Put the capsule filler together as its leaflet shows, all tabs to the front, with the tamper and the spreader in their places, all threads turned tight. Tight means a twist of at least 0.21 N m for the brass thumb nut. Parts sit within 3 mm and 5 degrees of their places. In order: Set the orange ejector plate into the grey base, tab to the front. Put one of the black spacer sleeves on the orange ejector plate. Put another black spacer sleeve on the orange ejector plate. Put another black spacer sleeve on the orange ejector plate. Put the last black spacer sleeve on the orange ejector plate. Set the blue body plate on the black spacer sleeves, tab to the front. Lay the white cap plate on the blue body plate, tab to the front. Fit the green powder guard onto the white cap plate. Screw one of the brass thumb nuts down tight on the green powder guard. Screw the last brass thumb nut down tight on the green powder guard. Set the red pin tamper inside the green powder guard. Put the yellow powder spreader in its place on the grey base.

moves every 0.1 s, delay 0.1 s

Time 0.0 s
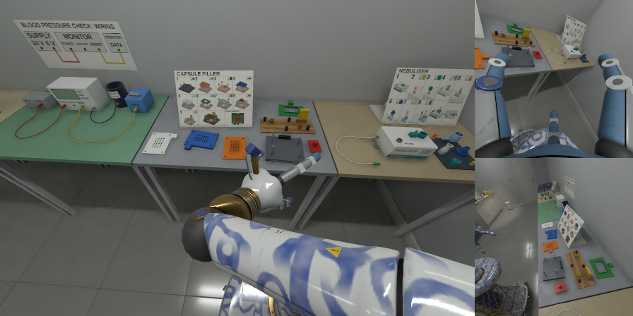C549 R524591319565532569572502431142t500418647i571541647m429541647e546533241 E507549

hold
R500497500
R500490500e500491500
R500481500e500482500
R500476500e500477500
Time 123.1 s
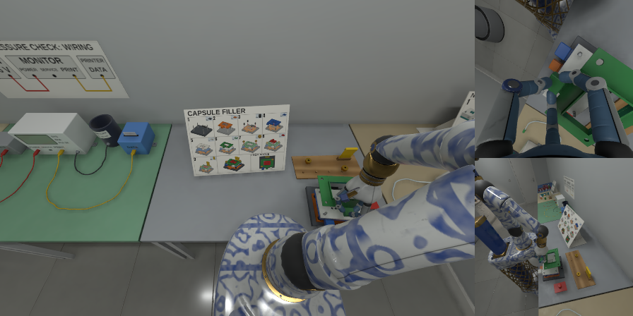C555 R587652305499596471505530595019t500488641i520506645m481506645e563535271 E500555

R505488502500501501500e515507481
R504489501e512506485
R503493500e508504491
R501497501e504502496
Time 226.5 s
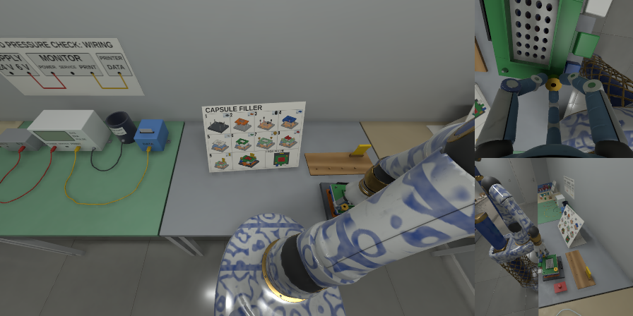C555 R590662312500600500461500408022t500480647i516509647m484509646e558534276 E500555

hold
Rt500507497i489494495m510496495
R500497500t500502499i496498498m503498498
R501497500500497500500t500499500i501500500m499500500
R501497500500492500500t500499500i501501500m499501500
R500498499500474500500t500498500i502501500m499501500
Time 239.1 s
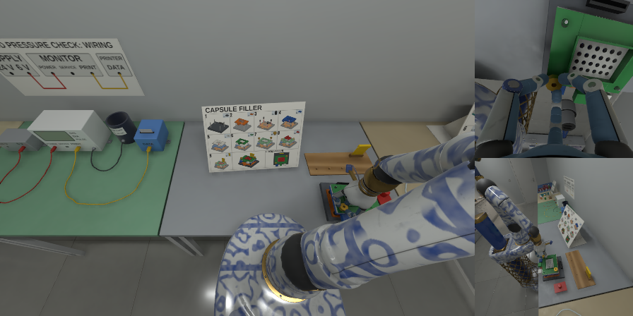C555 R590662313500600500587500451021t500482646i516507646m487515646e562535272 E500555

R499499500500558500500i477493487m514474486
R498498500500557500500i476498488m512472486
R498498500500558500500i475502489m512470486e493498505
R499499500500559500500i474504489m511470486
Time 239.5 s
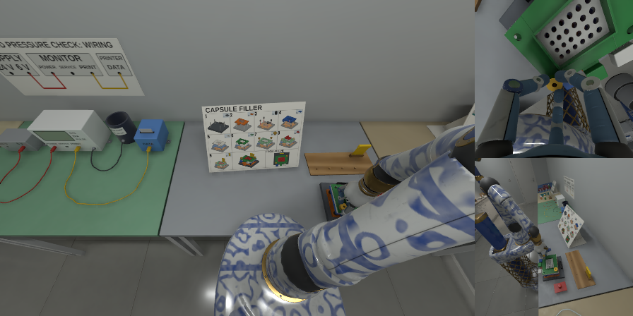C555 R590662313500600500523500403020t500483646i518500645m490516645e559534275 E500555

R499499499500555500500t501518491i473505488m510469485
R499498500500535500500t501517491i472507488
R499498499500515500500t501517491i471510488
hold
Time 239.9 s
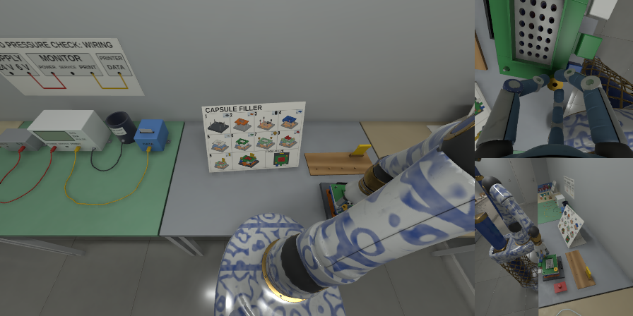C555 R590662313500600500463500407020t500483646i518499645m490516645e557534277 E500555

hold
R500500500500500500500t501517491i470510488
Rt501518491
Rt502517491i470509487m510469486
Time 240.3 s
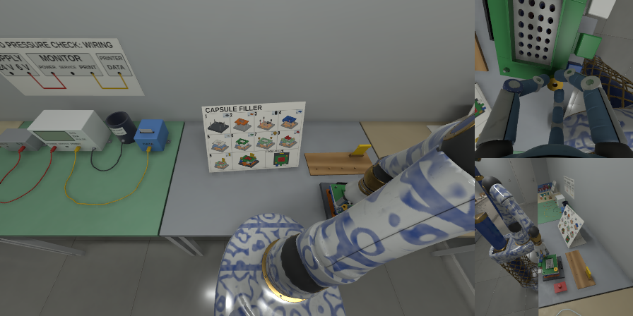C555 R590662313500600500463500407020t500483646i518499645m490516645e557534277 E500555

Rt502517491
Rt501515492i474504488m512475487
Rt501506497i489501496m506489496
Rt500499500i500501500m499500500
Ri501501500m498500500
Rt500498500i501502500m497500500
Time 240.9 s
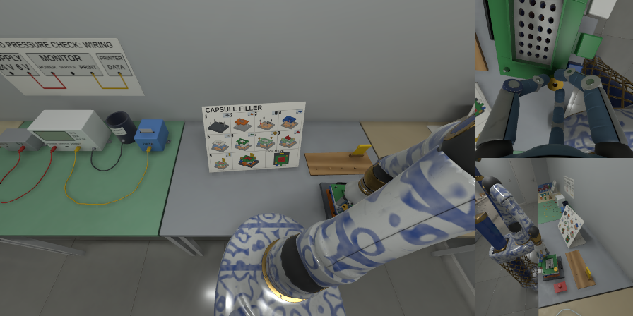C555 R590662313500600500463500407022t500482646i520498645m491518645e558534277 E500555

Rt500498500i501503500m497500500
Rt500496499i503505500m495500500
Rt500493500i505511501m490499501
Ri505512501m491497501
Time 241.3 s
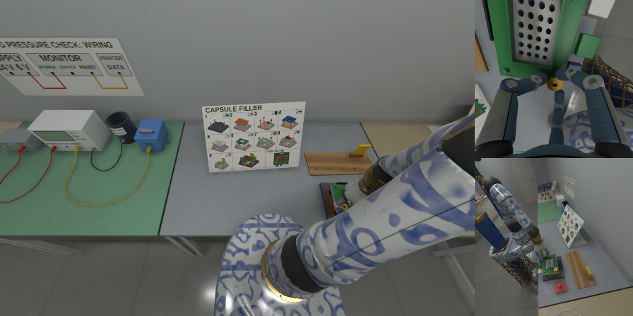C555 R590662313500600500462500408027t500479646i522501645m487519645e557534277 E500555

Ri502509501m493496501
R500499500i499505501
R499491500500498500500
R499482500500495500500m499499500
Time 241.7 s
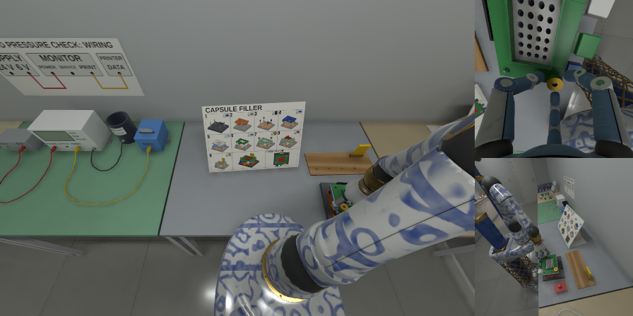C555 R590662313500600500462500408038t500473646i525513646m478515646e557534277 E500555

R504478501502482499500
R510481502503467499500m499500500
R515487504504458500500
R517493505504456501500
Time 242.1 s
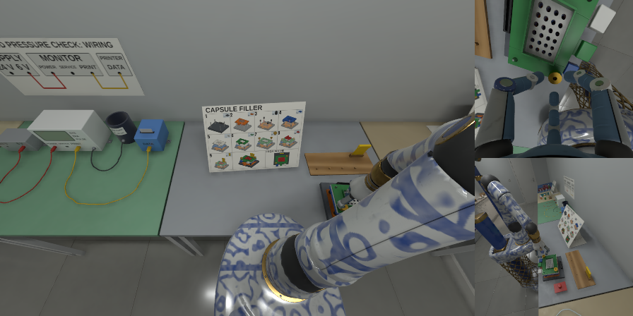C555 R592655313501600503486503401038t500473646i524514647m477514646e552532274 E500555

R517497505505455501500
R516499505505454502500
R515500505504454502500e526508492
R515501504504456503500
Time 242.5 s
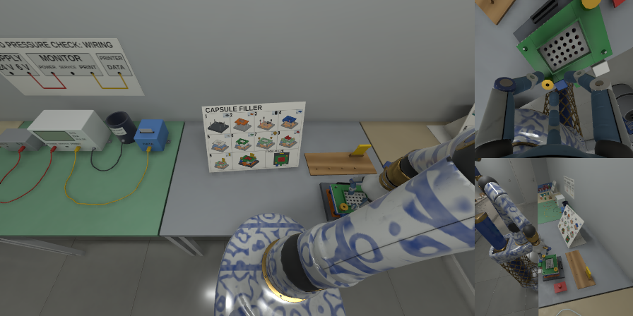C555 R598653316495600508548510413038t500473646i524514647m477514646e557534272 E500555

R515501504503455504500
R514501505503455504500
R513501506502455504500
R513501505501456504500e531518498
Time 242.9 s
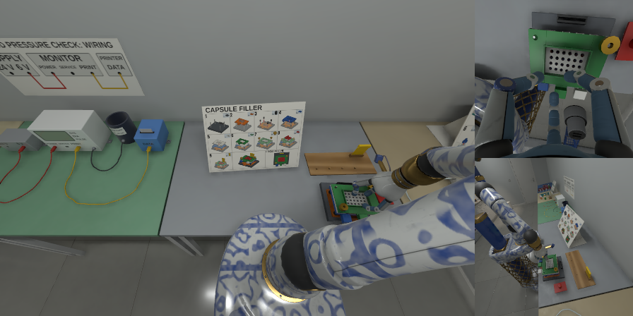C555 R604653318485599507590517460038t500473646i524514647m477514646e570538270 E500555

R513502505500456505500
R513502505499456505500
R512502506499456504500
R511501506498455504500e522519510
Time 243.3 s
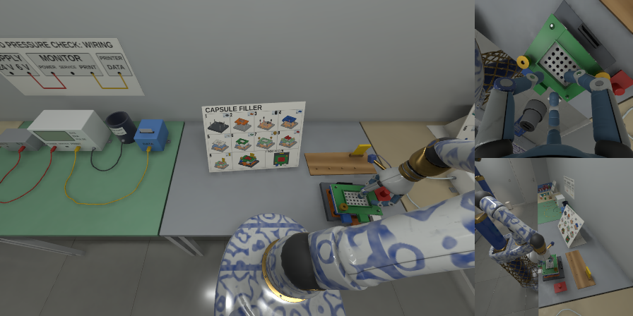C555 R609653319477597495595524521038t500473646i524514647m477514646e582546270 E500555

R511501506497455504500e520518512
R511501506496456503500e516516514
R511501506496456502500
R510501505495455502500
